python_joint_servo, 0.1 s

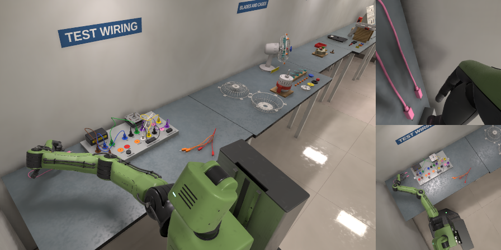R joints 21 69 58 -95 25, 265 -788 69, -73 -20 -65, 21 -98 6, 15, tips 15 26 124, 15 68 126, 6 44 74, -10 40 66. Torso joints 483. Base. Camera 327 235 957, -49 -63 -61, -82 56 9
arm.servo_j([0.361, 1.199, 1.018, -1.658, 0.441])
arm.gripper.move(0.015)
arm.move_thumb(0.015, 0.026, 0.124)
arm.move_index(0.015, 0.068, 0.126)
arm.move_middle(0.006, 0.044, 0.074)
arm.move_ring(-0.010, 0.040, 0.066)
torso.move(0.483)
base.move(0.000, 0.000, 0.000)

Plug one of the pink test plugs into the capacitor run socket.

arm.servo_j([0.376, 1.196, 1.003, -1.660, 0.432])
arm.gripper.move(0.014)
arm.move_index(0.015, 0.068, 0.125)
